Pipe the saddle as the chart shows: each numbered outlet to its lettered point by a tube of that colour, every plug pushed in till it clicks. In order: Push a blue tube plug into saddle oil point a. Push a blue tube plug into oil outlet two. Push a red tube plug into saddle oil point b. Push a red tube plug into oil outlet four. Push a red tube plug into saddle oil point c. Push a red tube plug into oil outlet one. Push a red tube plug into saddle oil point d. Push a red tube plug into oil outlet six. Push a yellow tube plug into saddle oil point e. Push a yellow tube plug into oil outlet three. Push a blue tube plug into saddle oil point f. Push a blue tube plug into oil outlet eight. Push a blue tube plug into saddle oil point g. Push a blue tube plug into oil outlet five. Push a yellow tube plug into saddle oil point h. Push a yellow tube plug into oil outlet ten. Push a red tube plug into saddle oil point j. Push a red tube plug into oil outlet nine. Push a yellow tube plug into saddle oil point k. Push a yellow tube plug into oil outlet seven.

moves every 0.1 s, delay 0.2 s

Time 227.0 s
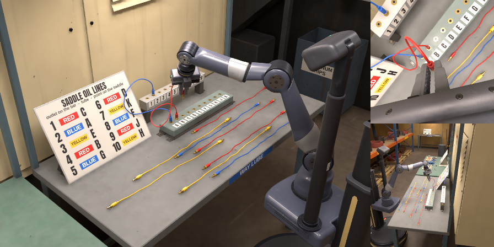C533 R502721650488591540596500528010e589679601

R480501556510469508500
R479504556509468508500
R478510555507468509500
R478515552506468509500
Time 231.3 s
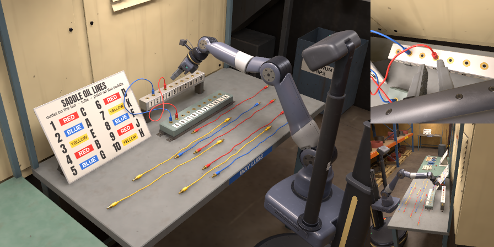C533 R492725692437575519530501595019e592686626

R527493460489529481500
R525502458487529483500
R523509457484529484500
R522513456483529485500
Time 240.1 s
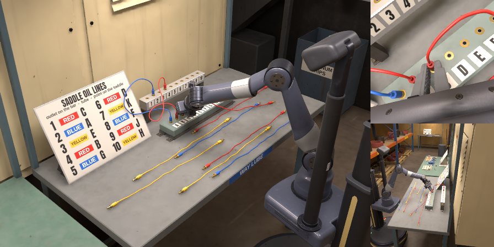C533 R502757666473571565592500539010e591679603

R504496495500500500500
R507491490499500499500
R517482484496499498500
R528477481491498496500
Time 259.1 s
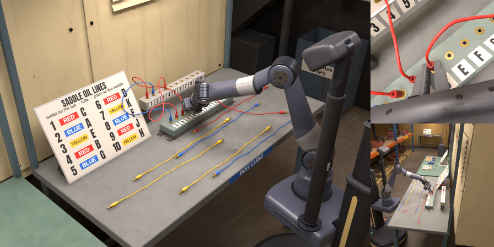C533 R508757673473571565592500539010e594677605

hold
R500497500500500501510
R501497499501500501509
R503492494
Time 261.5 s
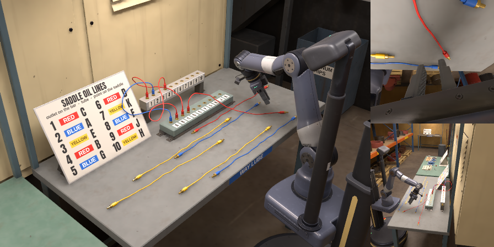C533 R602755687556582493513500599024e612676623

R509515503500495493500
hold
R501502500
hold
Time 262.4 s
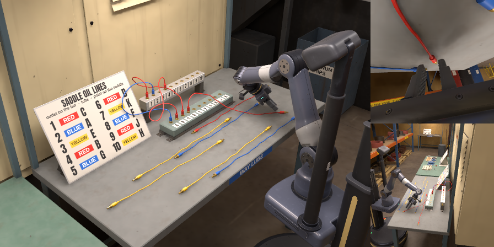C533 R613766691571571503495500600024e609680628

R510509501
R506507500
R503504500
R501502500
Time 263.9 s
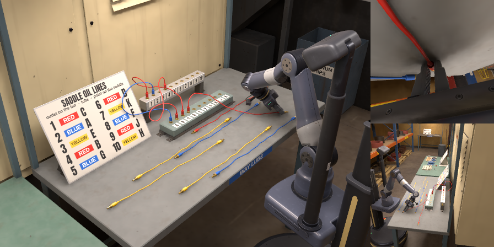C533 R620771692571571507491500600010e611679628

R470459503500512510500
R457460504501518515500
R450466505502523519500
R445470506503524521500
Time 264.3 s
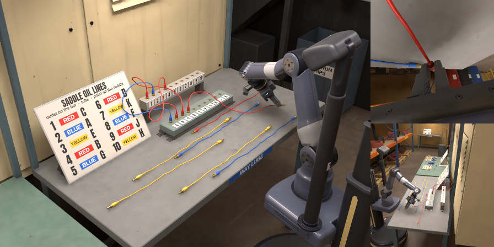C533 R613759692565576501500500600011e612677626

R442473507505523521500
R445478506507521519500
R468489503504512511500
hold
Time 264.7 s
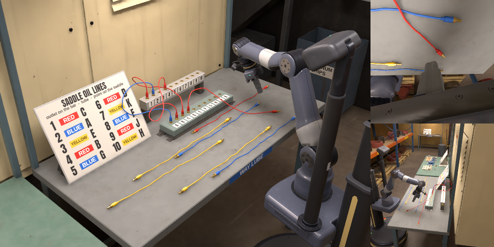C533 R589745695537592487533500594000e610680629

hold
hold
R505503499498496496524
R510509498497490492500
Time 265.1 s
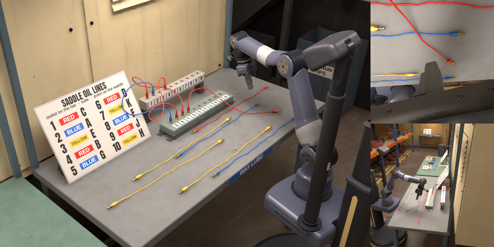C533 R581742695527595487543500590000e608681630

R517518496496485488500
R525524495495482484500
R528527494496480482500
R528528494498479482500
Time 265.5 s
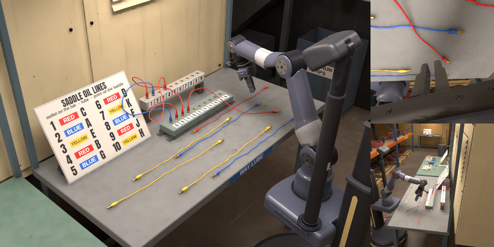C533 R585746695539591488530500595015e607682631

R526525494499481483500
R521520495499484486500
R514513497500490491500
R509508498501495496500
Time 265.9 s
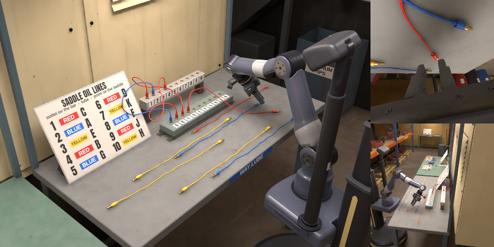C533 R597759692564577500501500600024e605682629

R505504499
R502501500500500500500
hold
hold
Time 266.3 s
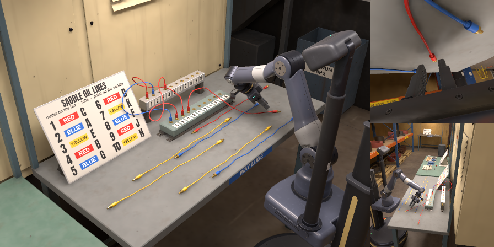C533 R601763692570571507490500600024e604681628

R513507500500499500500
R524514501500498500500
R524515501
R517512501
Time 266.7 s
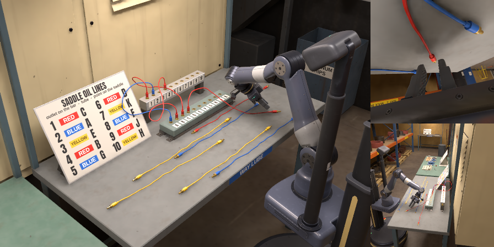C533 R603764692571571507490500599024e605681628

R510509501
R506506500
R503504500
R501502500
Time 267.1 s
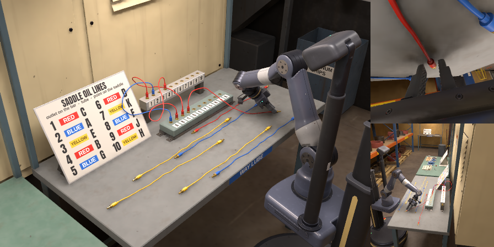C533 R610770693570571508489500599024e607681629

R500501500
R500501500500500500476
hold
hold
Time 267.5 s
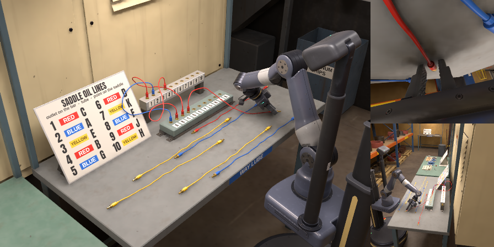C533 R611771693570570508489500599024e607681630

hold
hold
hold
R500491499
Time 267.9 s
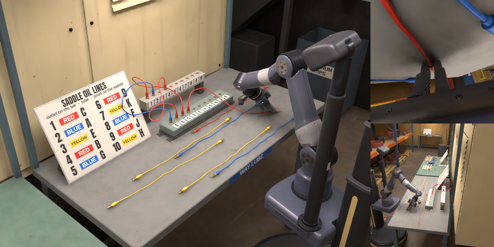C533 R611771693571570508489500599010e607681630

R497480499500501501500
R484466501500506506500
R469458503500512511500
R456458504500520517500
R447463505502525521500
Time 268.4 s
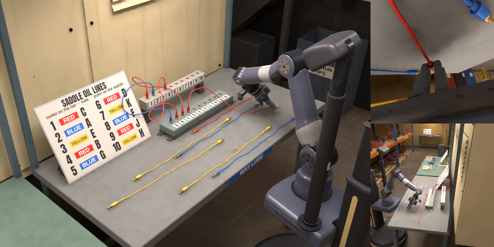C533 R608763693568573505493500600010e608680627

R441468507504526523500
R439472507506524524500
R438475506509522523500
R437476506511522522500
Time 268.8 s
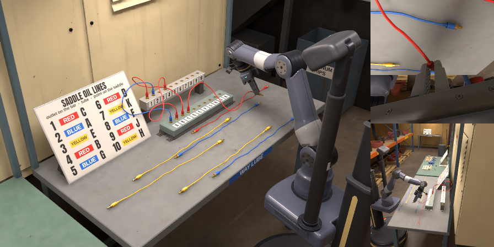C533 R585746695543590489526499597010e606682631

R435479507512521522500
R434480508514519522500
R435481509515517520500
R435481509516515519500
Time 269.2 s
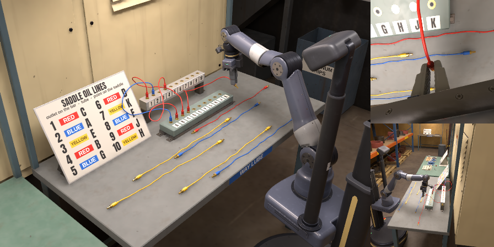C533 R558736698508600496556499583010e602684632

R434484510518514518500
R433487511519513517500
R433491513519511516500
R435497514520509516500
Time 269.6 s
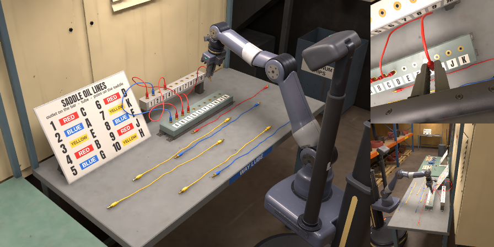C533 R529728702481596521574499568010e596685628

R445507514519507514500
R459516513517505512500
R475518510512503509500
R490514506507501505500
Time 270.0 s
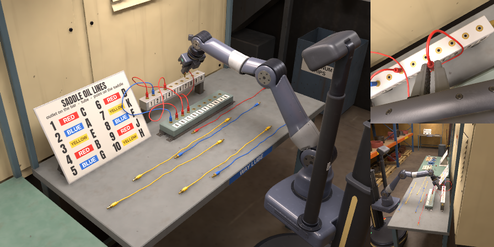C533 R502727708467580549582500557010e587689626

R498508503
hold
hold
hold
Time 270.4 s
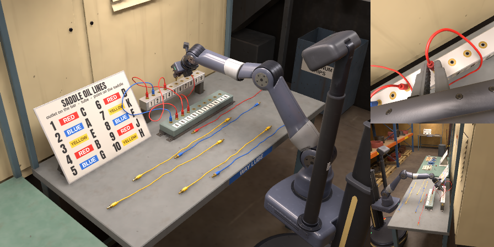C533 R494733711462571559584500554010e585690625

R502506500
R502511500
R502511500
R501508500
R501508500
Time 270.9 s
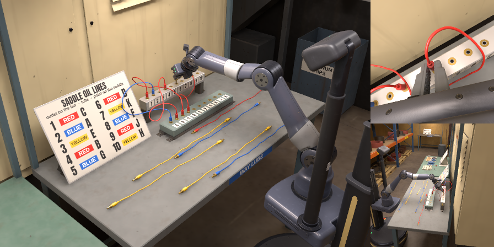C533 R494736711462571559584500554010e585691625

R501511499
R501514499499500499500
R501517500497500498500
R500522500496500497500
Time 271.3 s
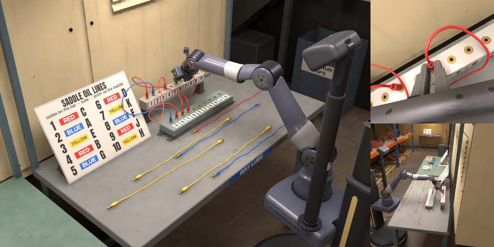C533 R495739711461570560584500554010e585691625

R500525500495500497500
R500524500
R500523500
R500514500497500497500
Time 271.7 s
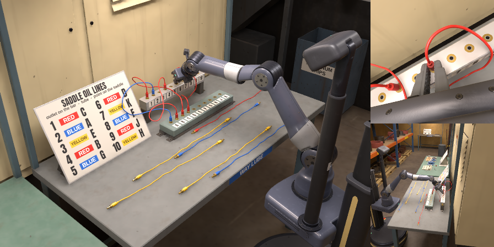C533 R494740711461570560584500554010e584691625

R501504499498500499500
R501500499499500499500
R501497499
R501496499500500500500
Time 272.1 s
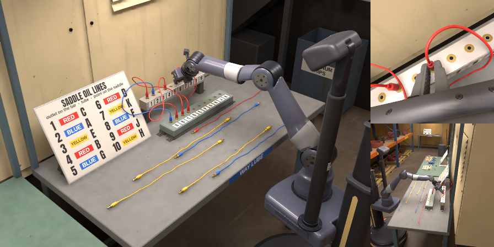C533 R495740711461570560584500554010e584691625

hold
hold
R501497499500500501510
R501497498500500501509
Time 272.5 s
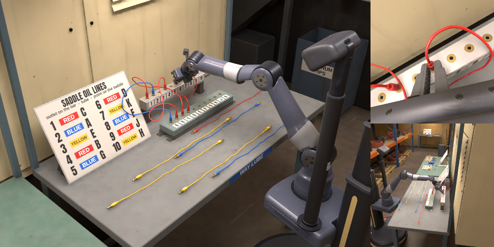C533 R494740711462571560584499554010e584691625

R504493496
R506486493
R512472485
R518462478499498499500
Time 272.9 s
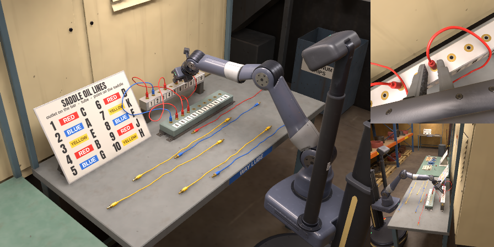C533 R495738710462570560584500554019e585690624

R526461472495493496500
R532468469490486492504
R539479467486480489500
R544491465485476486500
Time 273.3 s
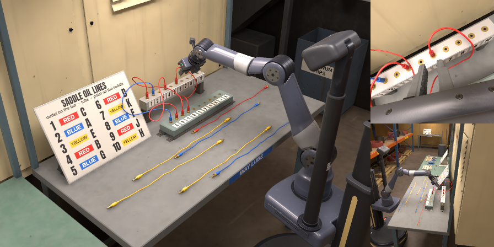C533 R504723700460575553580499560019e593682618

R547503466486475483500
R547512469487475482500
R547517470488475481500
R547519470490475480500
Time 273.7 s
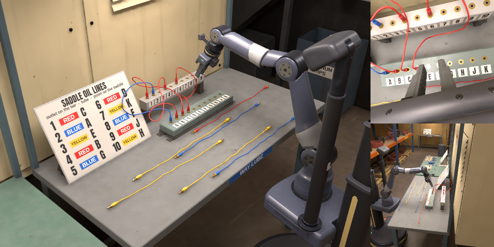C533 R523721685466591523554499584023e604676615

R547520470493475479500
R547521471495475478500
R546522471496475477500
R544523473498475477500
